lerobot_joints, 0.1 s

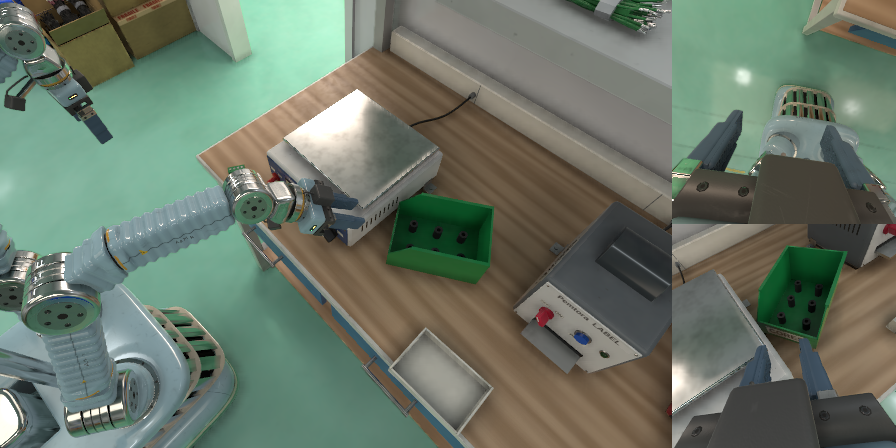R joints -55 33 -81 76 -3 38 20, 652 -376 153, 68 -44 -58, -54 -84 1, 36. L joints -24 11 1 64 -20 113 18, 425 203 186, 0 0 -100, 0 -100 0, 94. Torso joints 244. Camera 343 -639 806, 36 36 -86, 67 -74 -3
{"right_j1.pos": -55.0, "right_j2.pos": 32.7, "right_j3.pos": -80.6, "right_j4.pos": 75.6, "right_j5.pos": -3.2, "right_j6.pos": 37.7, "right_j7.pos": 20.3, "right_grip.pos": 38, "left_j1.pos": -23.7, "left_j2.pos": 11.1, "left_j3.pos": 0.7, "left_j4.pos": 63.7, "left_j5.pos": -19.9, "left_j6.pos": 112.6, "left_j7.pos": 17.9, "left_grip.pos": 100, "t1.pos": 244.0}

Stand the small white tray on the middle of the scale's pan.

{"right_j1.pos": -56.0, "right_j2.pos": 36.2, "right_j3.pos": -87.9, "right_j4.pos": 78.9, "right_j5.pos": -4.1, "right_j6.pos": 37.3, "right_j7.pos": 27.2, "right_grip.pos": 38, "left_j1.pos": -23.7, "left_j2.pos": 11.0, "left_j3.pos": 0.7, "left_j4.pos": 63.8, "left_j5.pos": -19.9, "left_j6.pos": 112.4, "left_j7.pos": 17.9, "left_grip.pos": 100, "t1.pos": 244.0}
